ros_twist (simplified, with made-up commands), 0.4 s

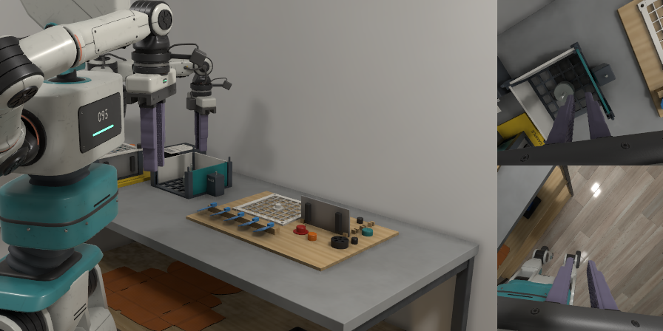R 330 -175 1189, 0 0 -100, 0 -100 0, 26. L 155 688 997, -1 1 -100, 64 -77 -2, 20. Base. Camera 761 -1283 1521, -21 94 -27, 97 23 2

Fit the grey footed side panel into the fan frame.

right_twist: {linear: {x: 0.000, y: 0.000, z: 0.000}, angular: {x: 0.00, y: 0.00, z: 0.00}}
right_gripper: {position: 0.026}
left_twist: {linear: {x: 0.250, y: -0.157, z: 0.004}, angular: {x: 0.03, y: 0.02, z: -0.72}}
left_gripper: {position: 0.023}
cmd_vel: {linear: {x: 0.000, y: 0.000}, angular: {z: 0.000}}
